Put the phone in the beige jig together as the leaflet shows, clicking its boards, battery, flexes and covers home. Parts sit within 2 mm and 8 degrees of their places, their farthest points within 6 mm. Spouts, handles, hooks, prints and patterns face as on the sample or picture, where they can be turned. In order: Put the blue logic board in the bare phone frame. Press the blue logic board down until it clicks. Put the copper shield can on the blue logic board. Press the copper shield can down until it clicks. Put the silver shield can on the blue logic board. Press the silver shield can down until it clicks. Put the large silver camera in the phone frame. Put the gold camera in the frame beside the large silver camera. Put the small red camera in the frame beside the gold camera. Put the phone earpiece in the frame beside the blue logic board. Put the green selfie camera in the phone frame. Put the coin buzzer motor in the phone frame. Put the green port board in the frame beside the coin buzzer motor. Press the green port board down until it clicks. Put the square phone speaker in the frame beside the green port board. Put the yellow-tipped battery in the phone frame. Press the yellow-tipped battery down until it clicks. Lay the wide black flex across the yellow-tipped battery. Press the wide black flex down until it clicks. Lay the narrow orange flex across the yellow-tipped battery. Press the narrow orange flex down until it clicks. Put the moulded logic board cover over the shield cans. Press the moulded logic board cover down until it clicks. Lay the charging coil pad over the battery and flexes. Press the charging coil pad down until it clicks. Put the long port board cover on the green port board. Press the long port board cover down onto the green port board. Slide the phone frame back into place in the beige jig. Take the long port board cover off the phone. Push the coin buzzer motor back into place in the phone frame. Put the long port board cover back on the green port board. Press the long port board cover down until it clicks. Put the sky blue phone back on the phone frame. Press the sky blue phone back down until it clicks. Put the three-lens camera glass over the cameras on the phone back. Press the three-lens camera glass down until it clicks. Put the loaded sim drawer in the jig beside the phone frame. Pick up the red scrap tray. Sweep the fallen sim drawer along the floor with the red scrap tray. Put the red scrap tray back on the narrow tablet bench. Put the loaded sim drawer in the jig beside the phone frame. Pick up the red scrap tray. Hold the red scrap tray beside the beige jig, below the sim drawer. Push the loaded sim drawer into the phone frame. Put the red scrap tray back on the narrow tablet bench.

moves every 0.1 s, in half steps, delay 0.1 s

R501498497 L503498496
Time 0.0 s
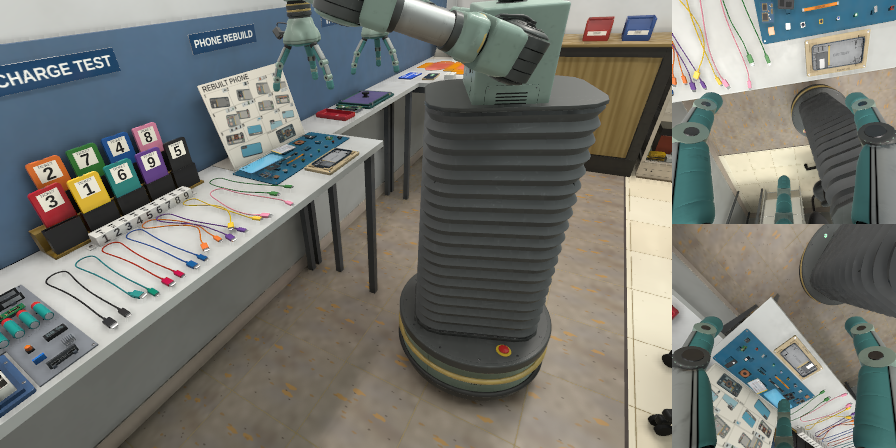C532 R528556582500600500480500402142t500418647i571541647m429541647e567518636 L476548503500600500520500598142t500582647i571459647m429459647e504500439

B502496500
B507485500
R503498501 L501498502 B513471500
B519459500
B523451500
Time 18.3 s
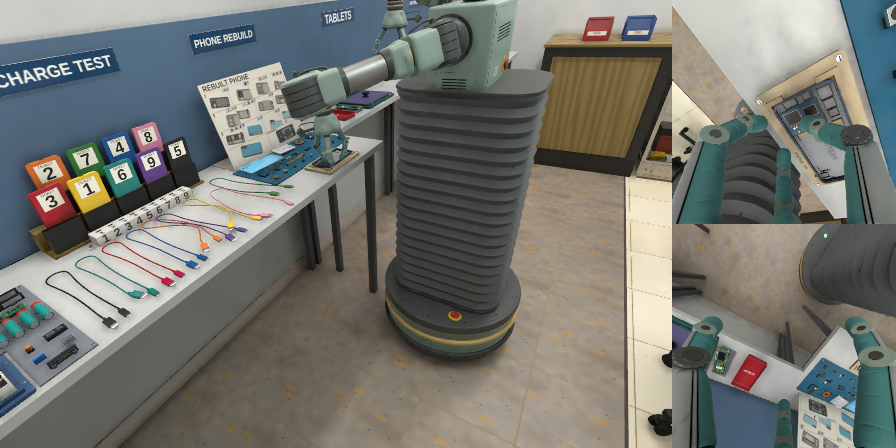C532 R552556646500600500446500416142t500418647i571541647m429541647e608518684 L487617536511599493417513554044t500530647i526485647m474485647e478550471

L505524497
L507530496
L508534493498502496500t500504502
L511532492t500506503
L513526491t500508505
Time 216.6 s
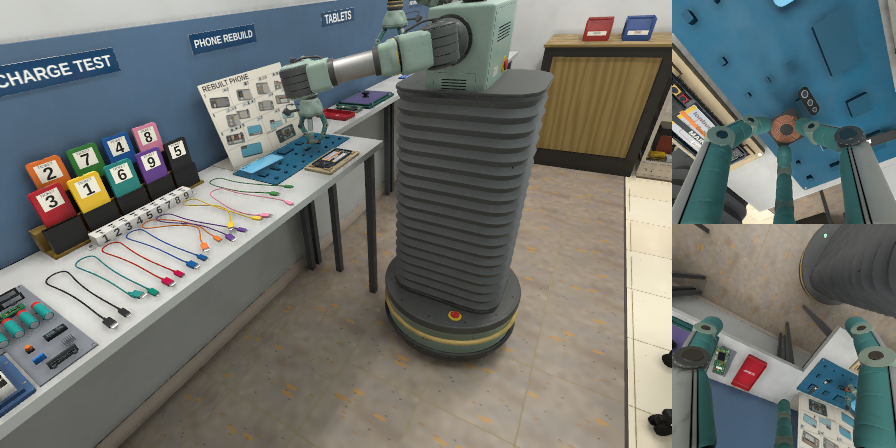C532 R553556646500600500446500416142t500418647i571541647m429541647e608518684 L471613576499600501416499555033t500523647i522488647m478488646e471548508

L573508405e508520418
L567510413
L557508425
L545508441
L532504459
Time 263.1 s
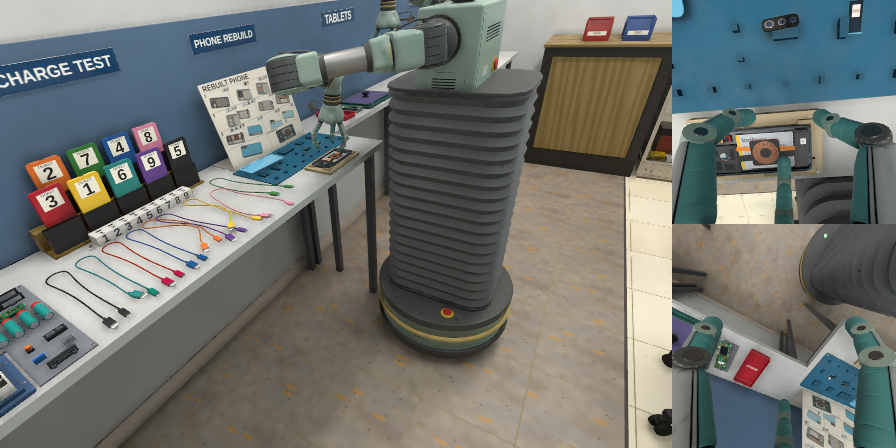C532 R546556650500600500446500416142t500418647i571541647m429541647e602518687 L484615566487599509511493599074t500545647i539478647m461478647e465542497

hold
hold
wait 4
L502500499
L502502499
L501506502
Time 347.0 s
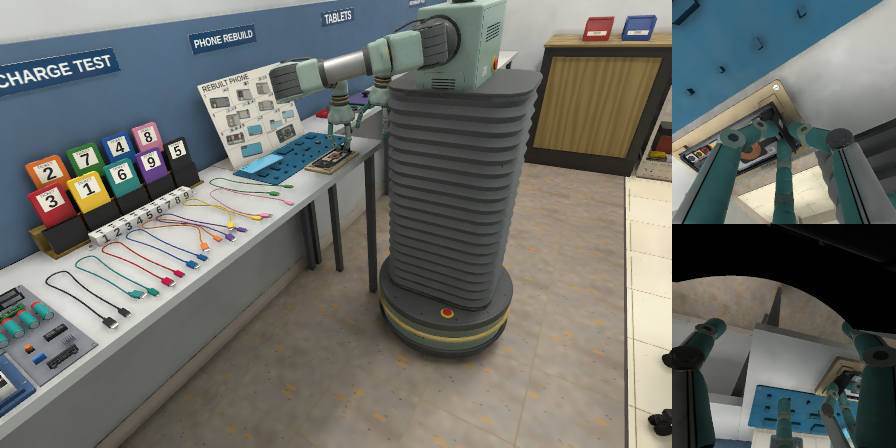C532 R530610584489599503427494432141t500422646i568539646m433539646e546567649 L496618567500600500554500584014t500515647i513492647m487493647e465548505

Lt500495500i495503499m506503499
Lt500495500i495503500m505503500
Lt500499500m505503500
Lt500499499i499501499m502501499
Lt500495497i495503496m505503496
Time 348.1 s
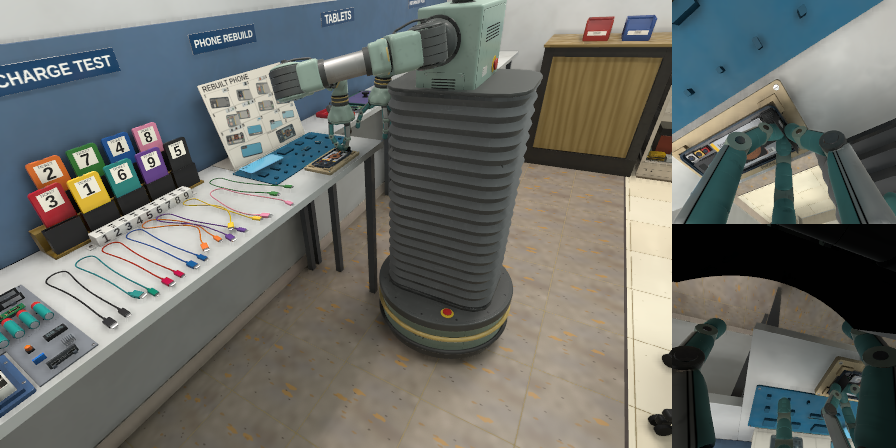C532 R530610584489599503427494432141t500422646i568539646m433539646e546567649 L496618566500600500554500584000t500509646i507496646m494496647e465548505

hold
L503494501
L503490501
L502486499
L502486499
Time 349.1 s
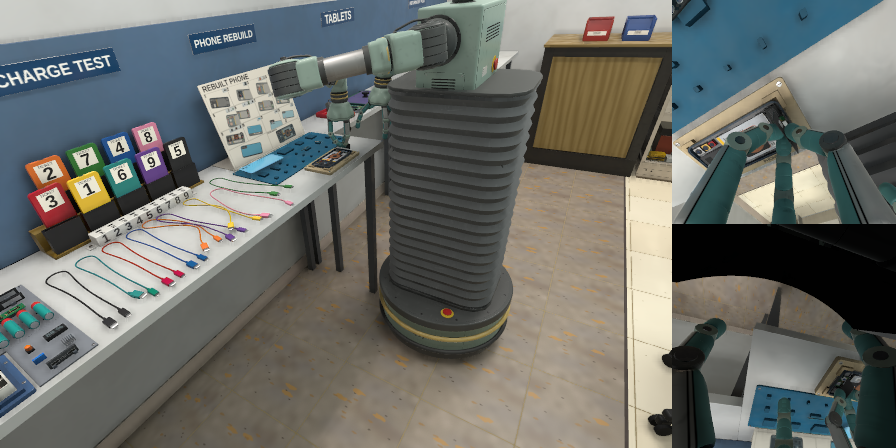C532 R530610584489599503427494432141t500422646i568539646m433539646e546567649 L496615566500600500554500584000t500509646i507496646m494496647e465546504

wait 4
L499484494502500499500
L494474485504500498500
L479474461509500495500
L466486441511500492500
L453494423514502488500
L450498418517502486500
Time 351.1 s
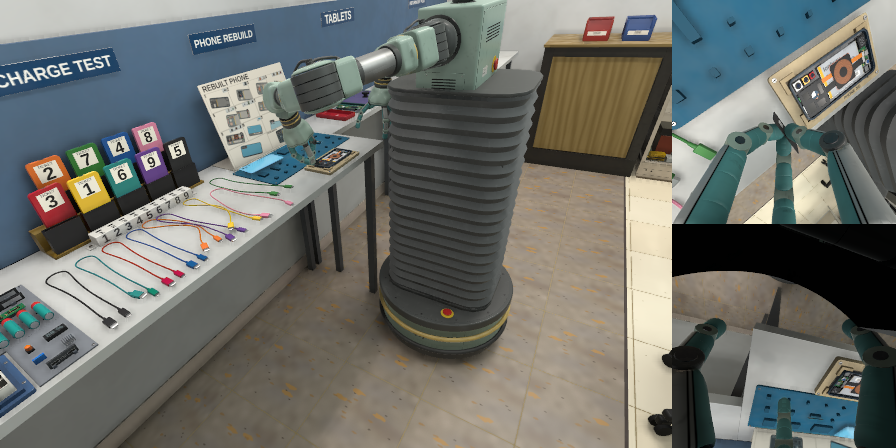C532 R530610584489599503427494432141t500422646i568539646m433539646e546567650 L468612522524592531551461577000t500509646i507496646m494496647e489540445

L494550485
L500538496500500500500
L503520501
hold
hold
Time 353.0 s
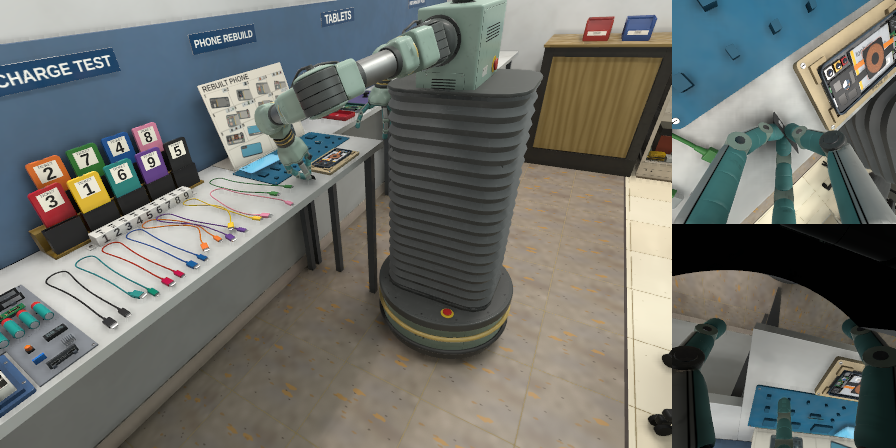C532 R530610584489599503427494432141t500422646i568539646m433539646e546567650 L465622518526590534550457575000t500509646i507496646m494496647e489542445

L502496499483500514500t500502500i501499500m499499500
L502496499483500514500t500503500i503499500m498499500
L504496498483500514500t500504500i504498500m496498500
L504496498483500514500t500507500i507496500m492496500
L504496498481500515500t500507500i508495500m491495500e487496514
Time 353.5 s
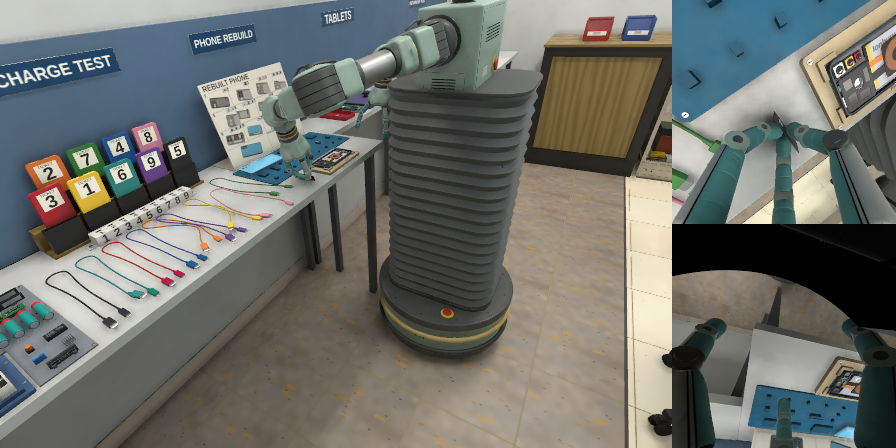C532 R530610584489599503427494432141t500422646i568539646m433539646e546567650 L465622517517596523554471579006t500513647i509495646m492495647e488542446

L502498499481500515500
L502498499481500515500i504498500
L504498498482500512500t500501500
L504496498483500514500
L502496499483500514500
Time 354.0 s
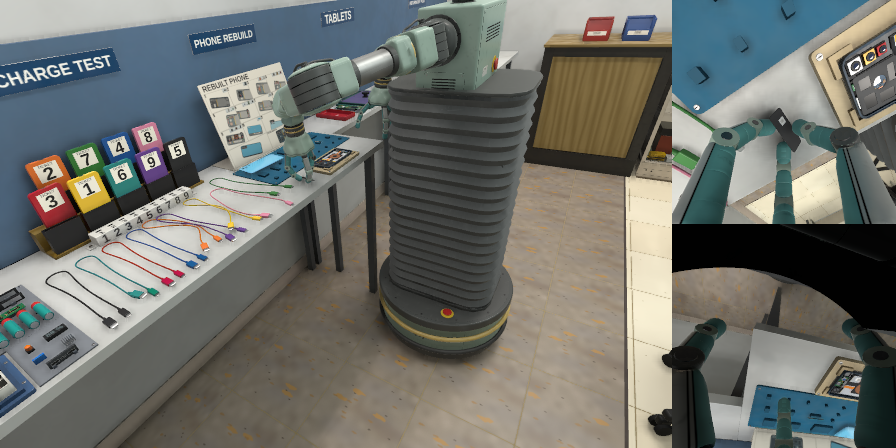C532 R530610584489599503427494432141t500422646i568539646m433539646e546567650 L465622516507599510556488582023t500519647i517490646m483490647e485541449

L500492496489494508500
L496486493495488503500
L497474495498474501500
L498466501500464500500
L501460506500458500500
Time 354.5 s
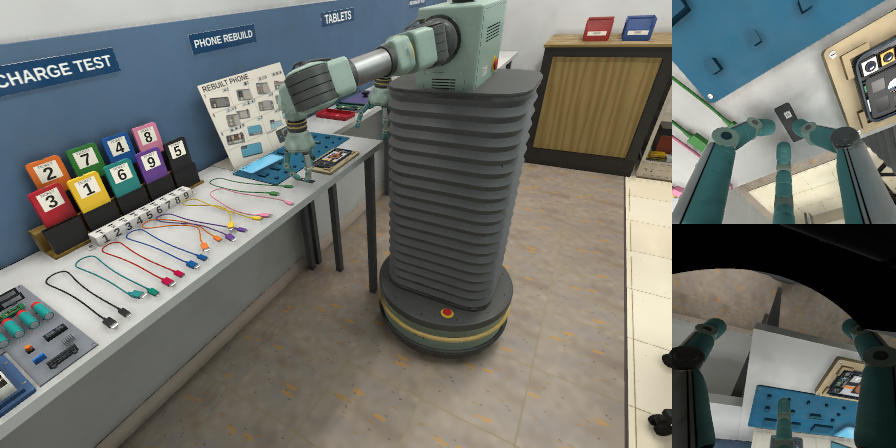C532 R530610584489599503427494432141t500422646i568539646m433539646e546567650 L464620515500600500549500587024t500520647i517490646m483490647e484541450

L502460508500458500500
L502464508500462500500
L502470508500468500500
L502480504500480500500
hold
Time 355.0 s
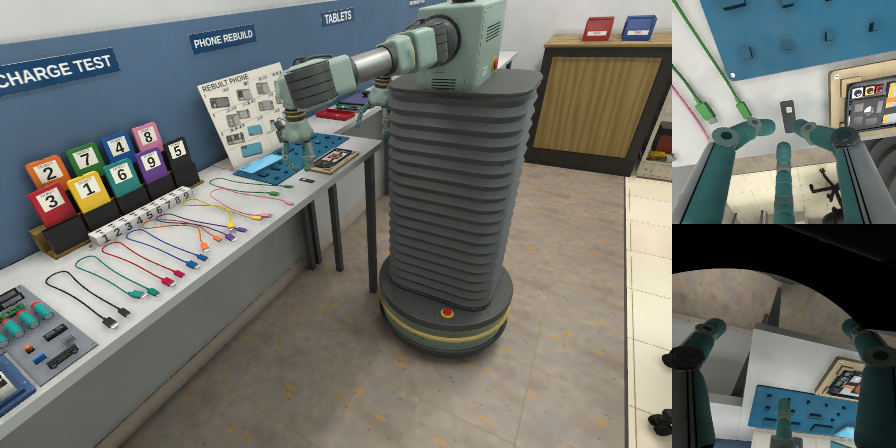C532 R530610584489599503427494432141t500422646i568539646m433539646e546567650 L463613516500600500522500598024t500520647i517490646m483490647e484539450

hold
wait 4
Lt500503501i503499501m497499501
Lt500518505i515491505m484491505
Lt500540505i534480505m465480505
Lt500551500i546473500m454474500
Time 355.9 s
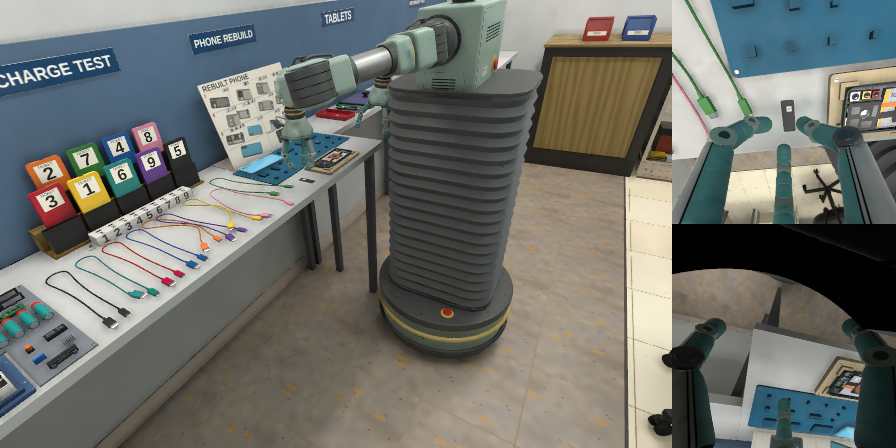C532 R530610584489599503427494432141t500422646i568539646m433539646e546567650 L463611516500600500516500599044t500531650i526485650m474485650e484539450

Lt500543495i540477495m461477495
Lt500525494i524486494
Lm490494496
hold
hold
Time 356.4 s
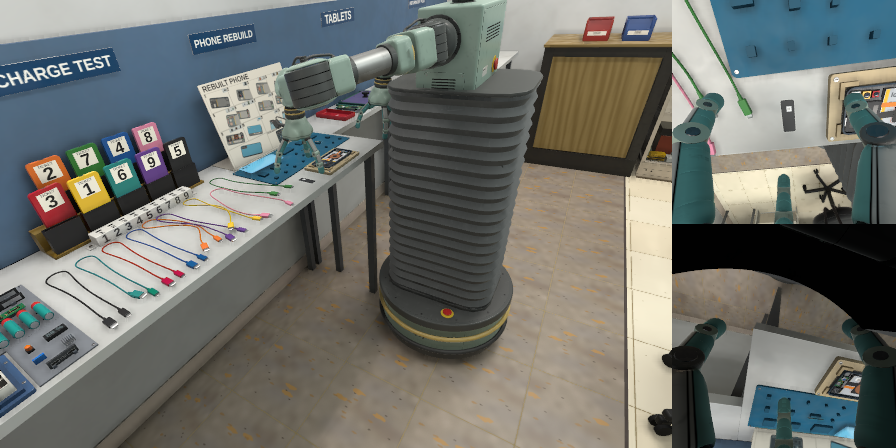C532 R530610584489599503427494432141t500422646i568539646m433539646e546567650 L463611516500600500516500599142t500581647i570459647m430459647e484539450

R504498498503496501500 L503496501500498500500t500497501i498501500m501501500
R504500498503490501500 L501498502500496500500t500485500i491505500m509505500
R504498498503486501500 L501498502500494500500t500487500i490506500m510506500
R504498500503482501500 L503500501500492500500t500491499i491505499m509505499
R503498501503480501500 L504500503500490500500t500495499i491505499m509505499
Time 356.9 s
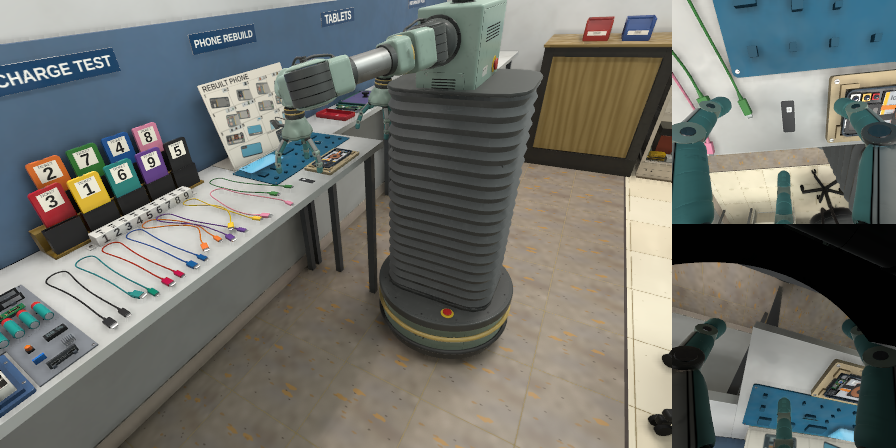C532 R530610584488599504431495428141t500422646i568539646m433539646e546566649 L463612516500600500514500599124t500569647i561464647m439464647e484539450

R502498499502476499500 L504500503500488500500t500496500i490506500m509506500
R502498499502474499500 L501500502500486500500t500495500i489506500m510506500
R502498499504472498500 L501500502498484501500t500494500i489506500m511506500
R502498499504470500500 L503502501498480501500t500493500i490506500m510506500
R502498499504468500500 L504502503500478500500t500492500i490506499m510506500
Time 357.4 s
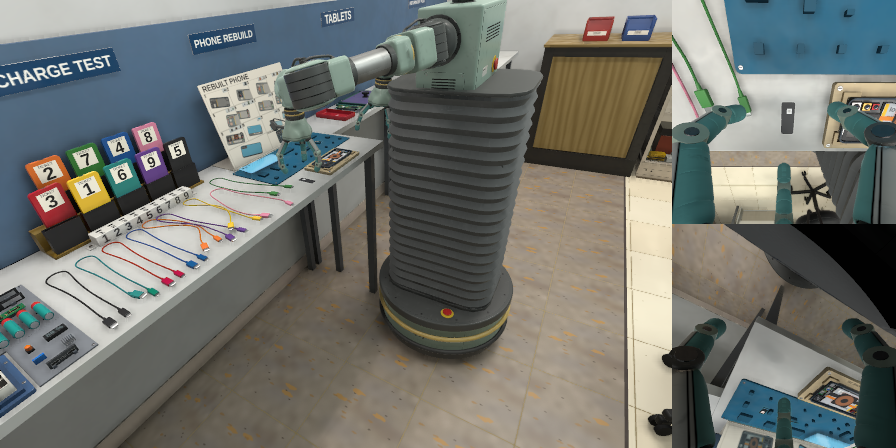C532 R530610584488599504447497415141t500422646i568539646m433539646e545564650 L463612517500600500502500600097t500561647i546473646m453473647e484540450

R504498498504466500500 L503504501500476500500t500492500i490506495m510506496
R504498498504464500500 L501504502501476502500t500491500i490506492m510506493
R504498498504462500500 L502504504501476502500t500491500i488507488m511506488
R502498499504460498500 L502504504500474500500t500490497i489506490m511506489e496500505
R502496499505460497500 L504504503500474500500t500488492i490506494m510506493
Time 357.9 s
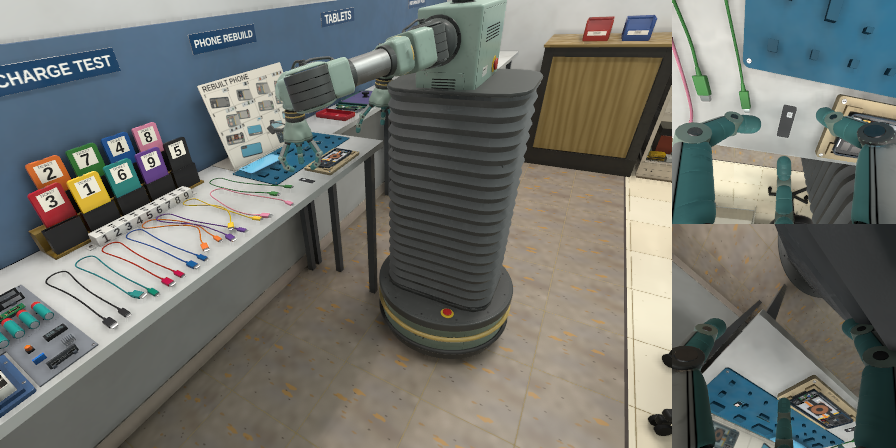C532 R530610583488599504471501404141t500422646i568539646m433539646e543560650 L463614517500600500485500599066t500549647i531482638m468481640e483541451

R502498499506460499500 L501504502500472500500t500488489i496503498m508505497
R504498498506458499500 L502504504500472500500t500488489i496503499m504503499
R504498498504458500500 L502504504500472500500t500490493m503501500
R502498499504456500500 L504504503500472500500t500492497i498501500
R502498499506456499500 L501506502500472500500t500494499m501500500
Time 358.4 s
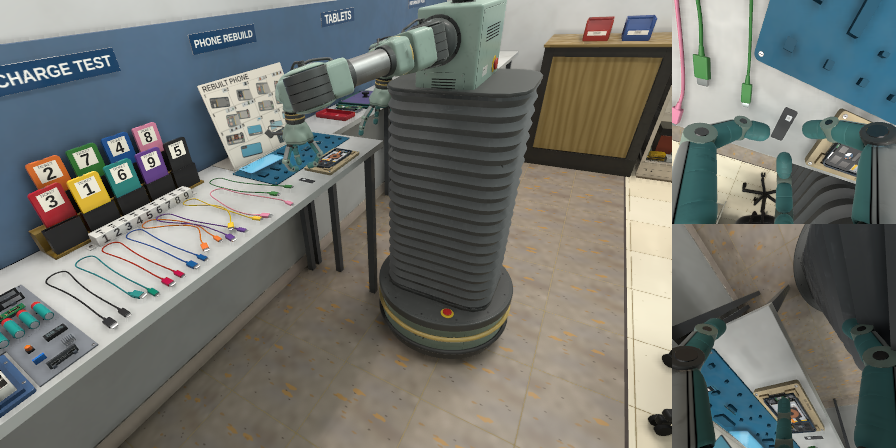C532 R530610583487599504508505400141t500422646i568539646m433539646e542555650 L463616517500600500461500592036t500529633i522488632m479488633e483541452

R502498499506456499500 L501504502500470500500t500505503i498501499m503502499
R501498497505458497500 L502504504500472500500t500505502i496502498m504503498
R504498498504458498500 L502504504500472500500t500497499i500500501m499500500
R502496499504458500500 L502504504501474502500t500494498i501499501m498499501
R504498498506456499500 L501504502501474502500
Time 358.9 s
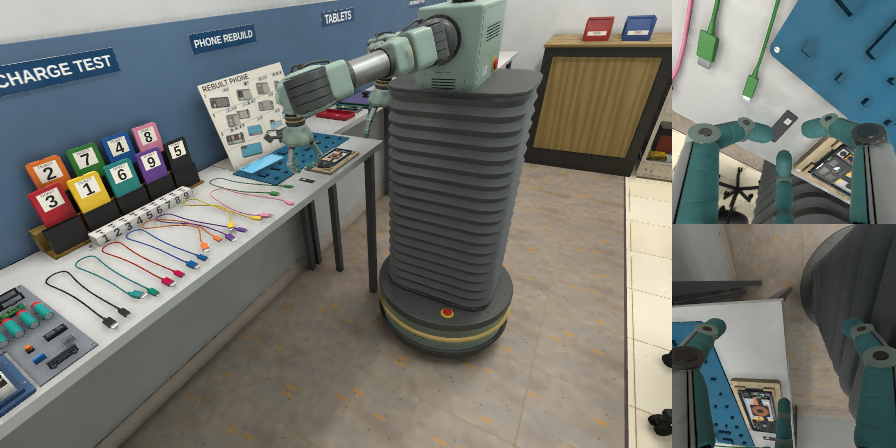C532 R529610582487599504542509410141t500422646i568539646m433539646e540551649 L463617518500600500441500581032t500527634i520489632m481489632e483543452

R502498499506458499500 L503504501500476500500
R502498499505460497500 L503504501500476500500
R502498499504460498500 L504502503500478500500
R502498499504462500500 L502502504498480501500
R502498499504462500500 L502502504498480501500
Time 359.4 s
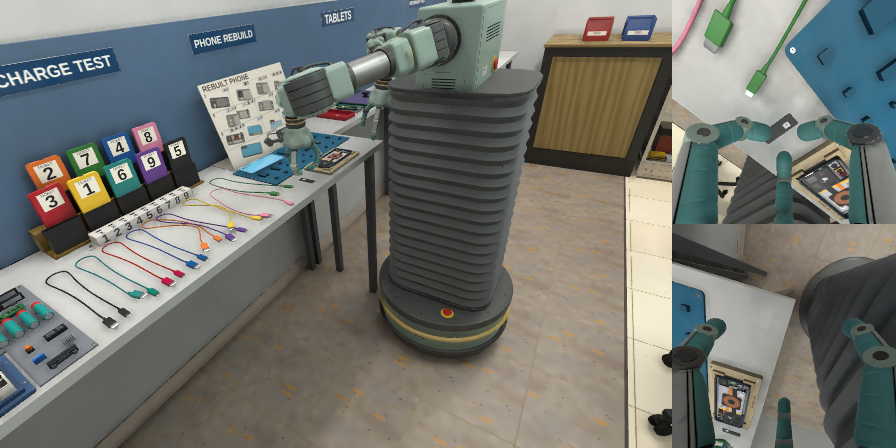C532 R529610582487599504570512429141t500422646i568539646m433539646e539546649 L463619518500600501426499568032t500524633i521488633m479488633e483544452

R502498499504464500500 L501502502500482500500
R502498499504466500500 L503502501500486500500
R504498498504468498500 L503500501500488500500
R504498498504470498500 L503498501500490500500
R502498499504472498500 L501498502
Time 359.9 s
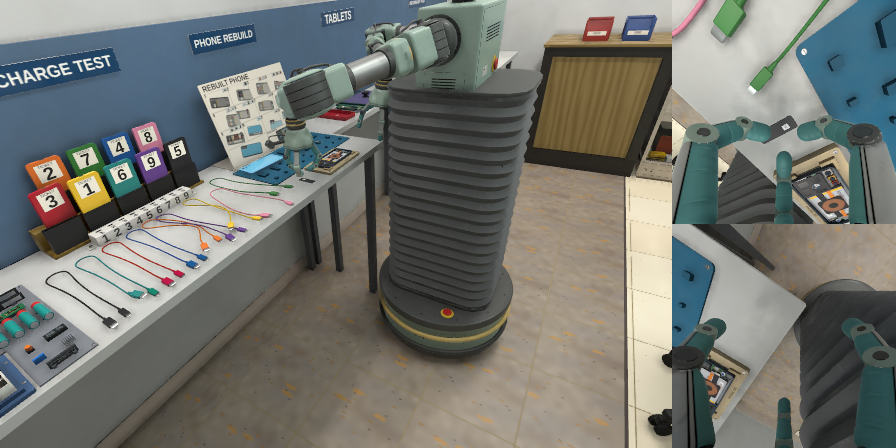C532 R529610582487599504587513452141t500422646i568539646m433539646e538542648 L463620519500600500418500558032t500524633i521488633m479488633e482545453

R502496499503474501500 L503498501500496500500
R502496499503478501500 L503498501
R503498501503480501500
R503498501502484499500
R503498501502486499500
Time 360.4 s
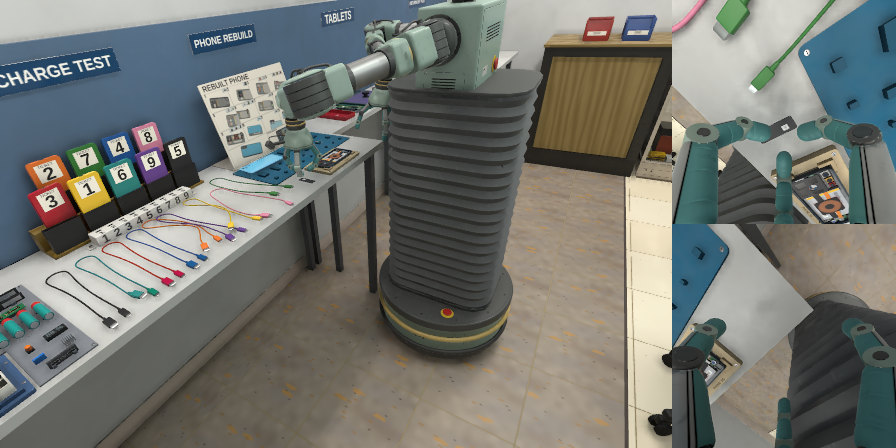C532 R529610581486599504594514469141t500422646i568539646m433539646e537539648 L462620519500600500417500556032t500524633i521488633m479488633e482545453

hold
hold
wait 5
L503506501
L503516501
L503524501
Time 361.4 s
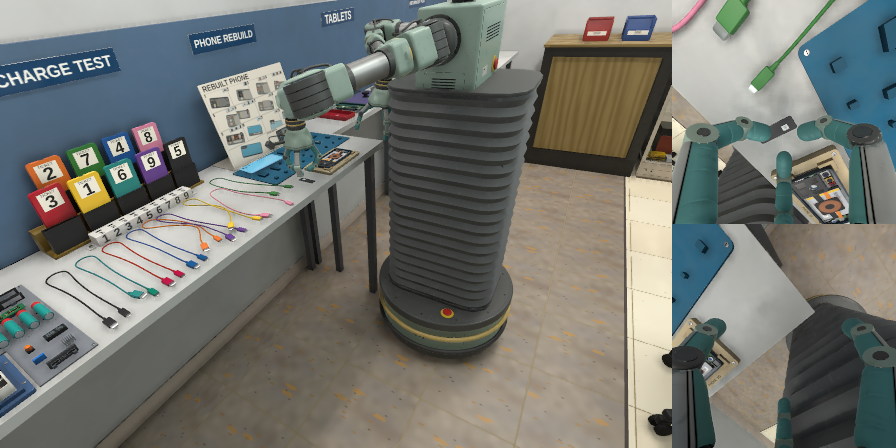C532 R529610581487599504596514475141t500422646i568539646m433539646e537538648 L462621519500600500417500556032t500524633i521488633m479488633e482545453

L503526501
L501522502
L503516501
hold
L503500501
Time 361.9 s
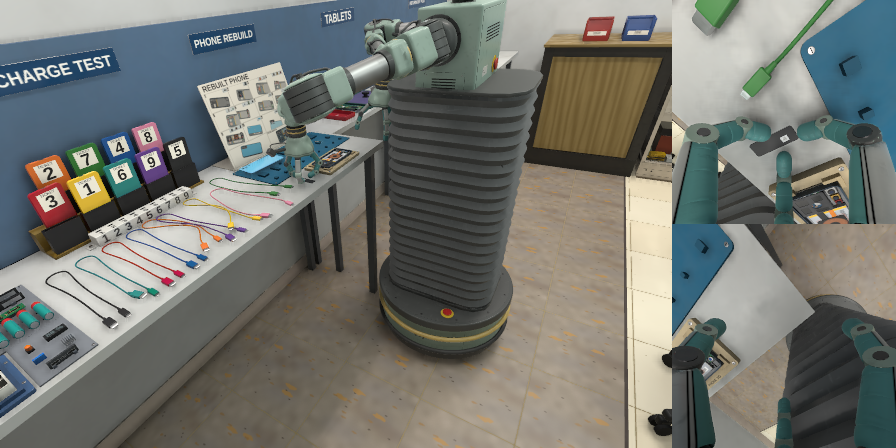C532 R529610581487599504596514475141t500422646i568539646m433539646e537538648 L462626519500600500417500556032t500524633i521488633m479488633e482548454

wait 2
Lt500495500i496503500m504503500
hold
Li496502500m504502500
Lt500497500i496502500m504502500
Lt500501500i499500500m501500500
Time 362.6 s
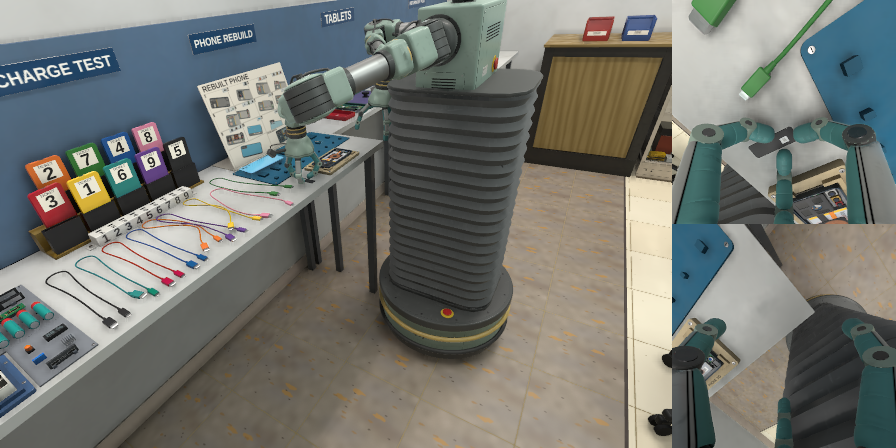C532 R529610581487599504596514475141t500422646i568539646m433539646e537538648 L462627519500600500417500556023t500520632i517490632m483490632e482548454

Lt500500499i497502498m503502498
Lt500498498i495502497m505502497
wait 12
L503492501
L503482501
L503470501
R503496501 L503462501
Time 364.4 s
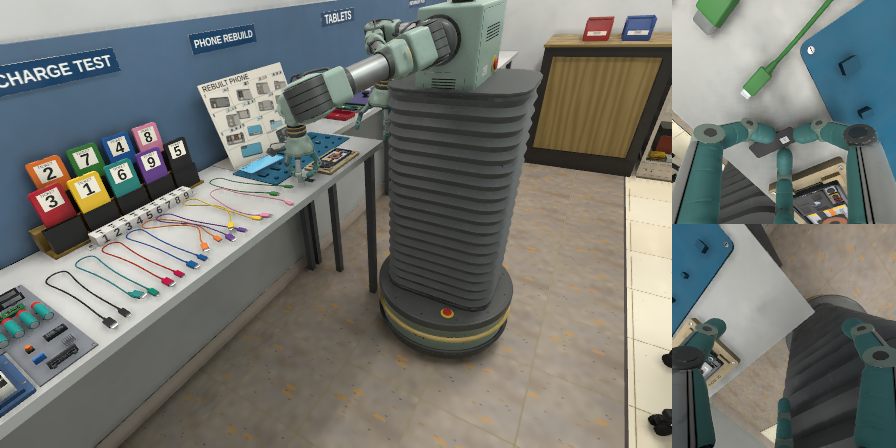C532 R529610581487599504596514475141t500422646i568539646m433539646e537538648 L462625519500600500417500556023t500520632i517491632m483491632e482547454

L503462501
L503472501
hold
hold
hold
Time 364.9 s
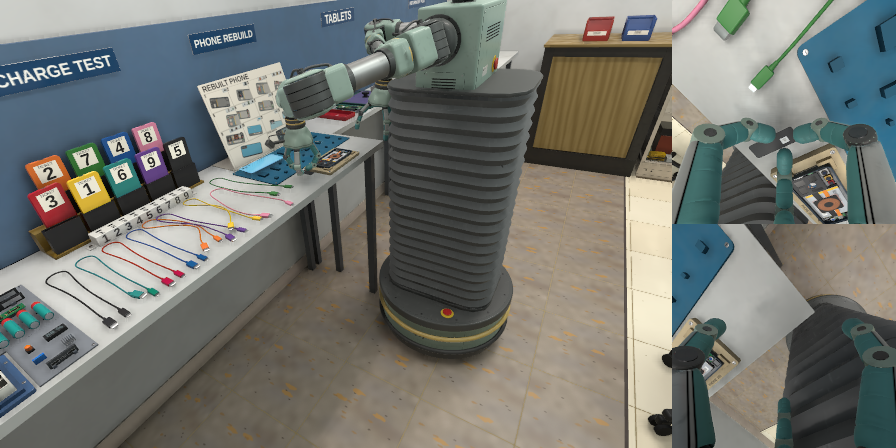C532 R529610581487599504596514475141t500422646i568539646m433539646e537538648 L462620519500600500417500556023t500520632i517491632m483491632e482545453

Li494502497m506502497
Lt500496498i493503496m507503496
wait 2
L508492514501504502500e491494512
L516488533502506504500
L524482555503510505500
R503498501 L531482570503510505500
L535484581504512507500
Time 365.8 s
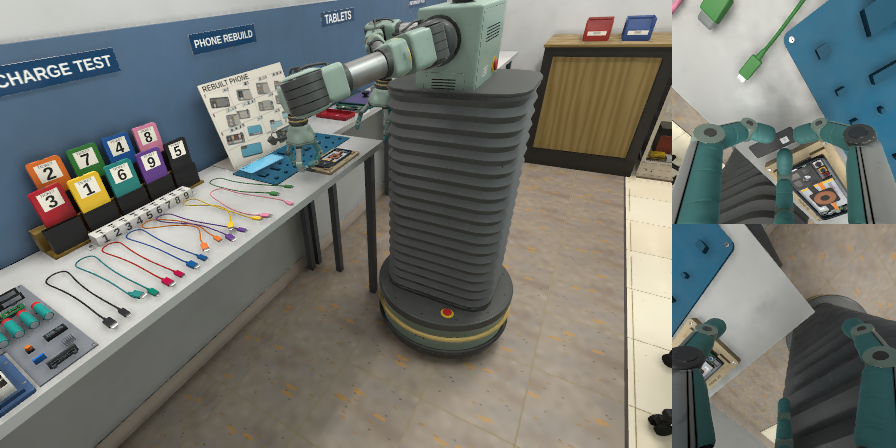C532 R529610581487599504596514475141t500422646i568539646m433539646e537538648 L464618524498600501419498558023t500520632i517491632m483491632e480544456

L537488585504514507500
L539494588504514507500
L539498588506514506500
L539500588506514506500
L538498586506514506500
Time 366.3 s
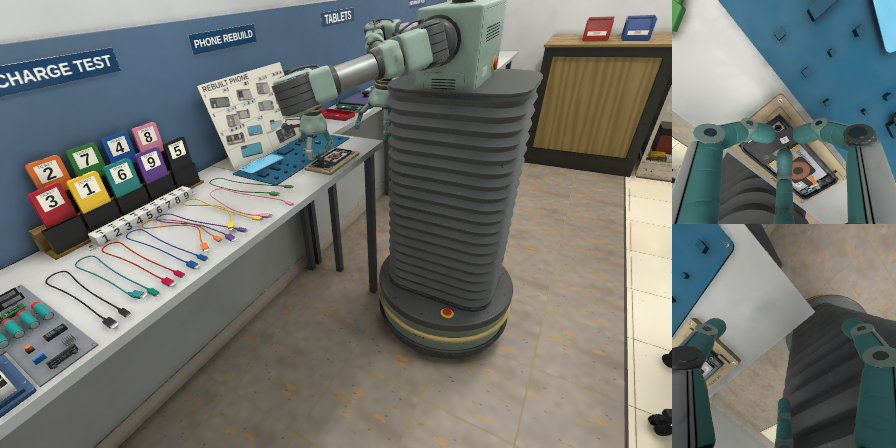C532 R529610581487599504596514475141t500422646i568539646m433539646e537538648 L472616544493600505426492567023t500520632i517491632m483491632e472548472

L539498588506514506500
L536498587506514506500
L535500581505514504500
L532504571505512504500
L522512549502508504500
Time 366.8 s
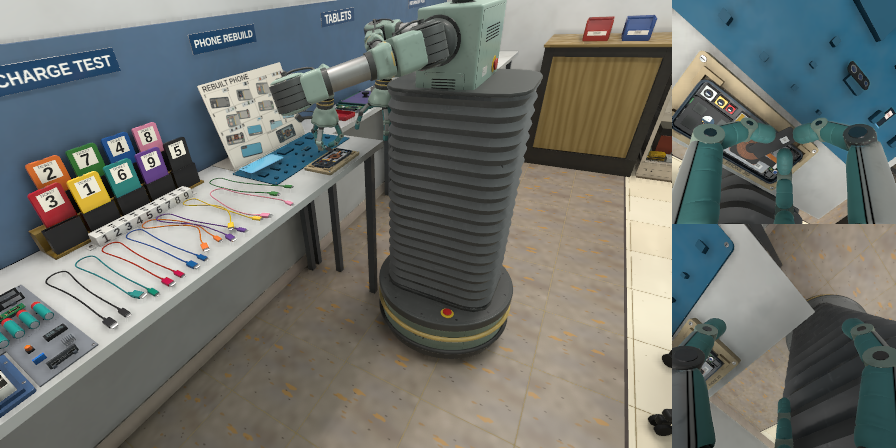C532 R529610581487599504596514475141t500422646i568539646m433539646e537538647 L480617564490599510435486574023t500520632i517491632m483491632e467552492

L513518525
L504514507
L503504501
hold
hold
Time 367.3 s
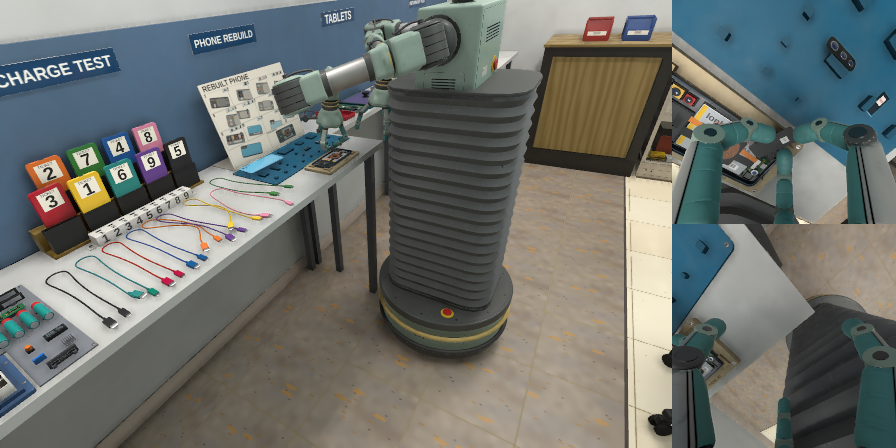C532 R529610581487599504596514475141t500422646i568539646m433539646e537538647 L483620571489599511437485576023t500520632i517491632m483491632e467555499

hold
L503498501
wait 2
L503500501501500502500
L504502500
hold
L504502500
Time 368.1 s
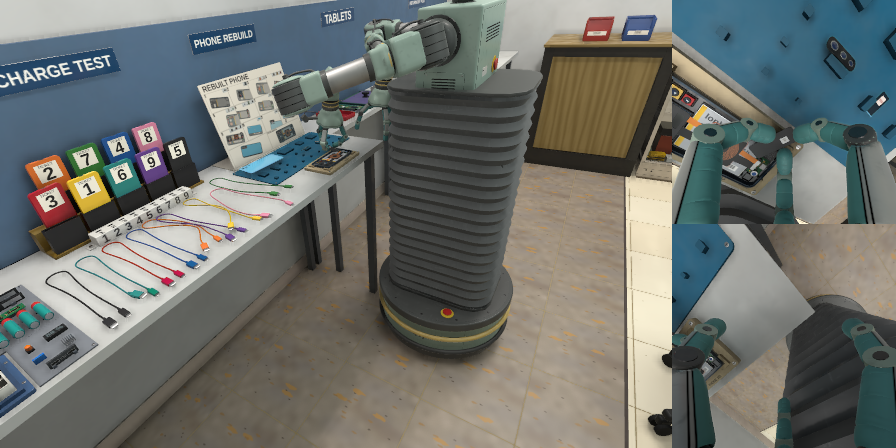C532 R529610581487599504596514475141t500422646i568539646m433539646e537538647 L483620571488599511437484576023t500520632i517491632m483491632e467555498

hold
L504500500
hold
hold
hold
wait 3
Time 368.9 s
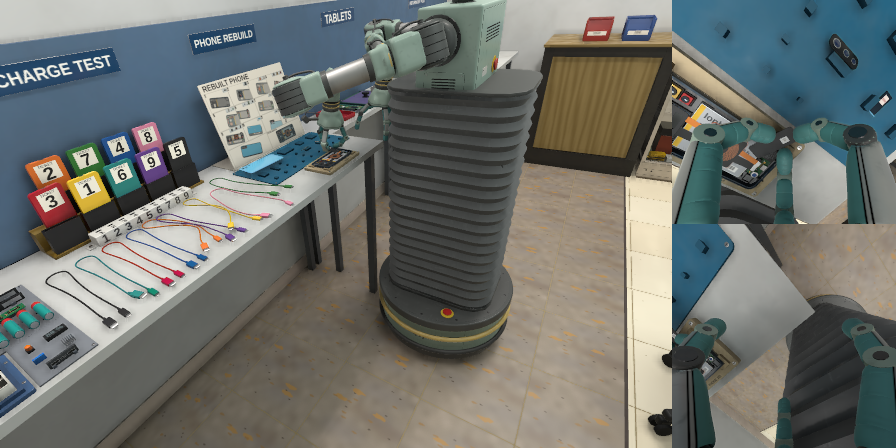C532 R529610581487599504596514475141t500422646i568539646m433539646e537538647 L483621571488599511438484576023t500520632i517491632m483491632e467556498

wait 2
L504498500
hold
L505498497
Lt500497499
L505498497t500499500i496501499m504501499
L505498497500498500500
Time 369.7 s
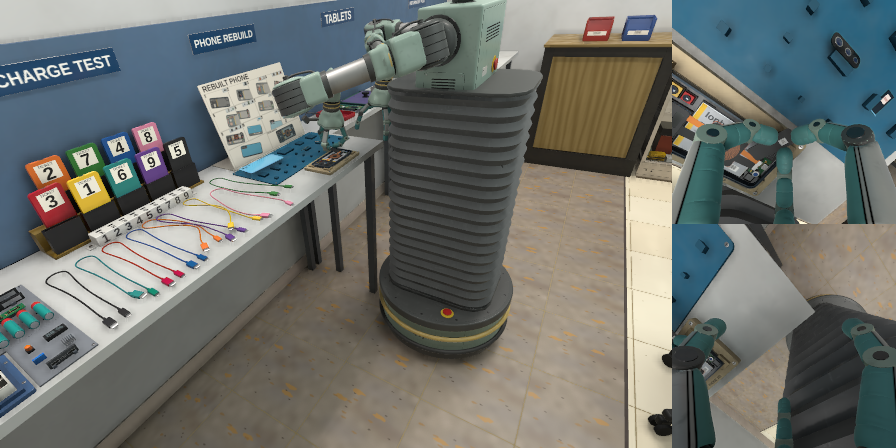C532 R529610581487599504596514475141t500422646i568539646m433539646e537538647 L484621570488599511438484576017t500517631i515492631m486492631e467556498

L505498497500496500500t500498500
Lt500498499i496502498m504502498
L504498498499498498500
hold
hold
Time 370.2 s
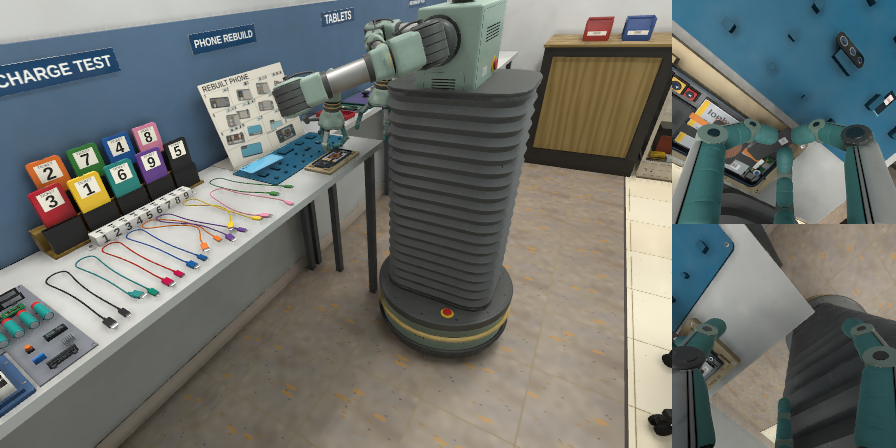C532 R529610581487599504596514475141t500422646i568539646m433539646e537538647 L484621570489599511436485575017t500517632i515493632m486493632e467556498

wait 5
L501496502501500502500
L500496504
L498494508501502502500
L496496509501504502500
L498496508
